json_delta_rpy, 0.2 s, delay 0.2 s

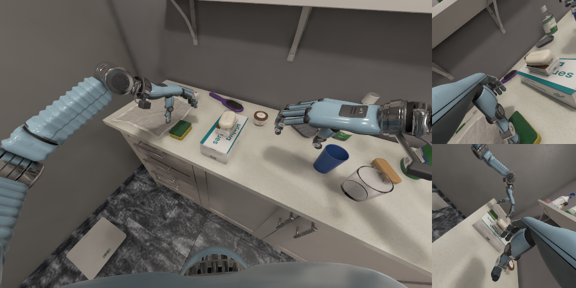R 389 -254 1062, 25 -10 -96, 57 82 6, 92, tips 16 35 127, 25 143 128, 6 143 128, -11 143 123, -28 147 106. L 601 106 1006, 0 -1 -100, -71 71 -1, 108, tips 16 -23 127, 25 -155 127, 7 -155 128, -11 -156 122, -27 -153 106. Camera 121 -5 1357, 65 -4 -76, -6 -100 0

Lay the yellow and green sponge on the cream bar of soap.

{"left": {"position": {"x": 2.7, "y": 6.8, "z": -18.9}, "rotation": {"roll": 0.3, "pitch": -0.2, "yaw": 6.7}}}
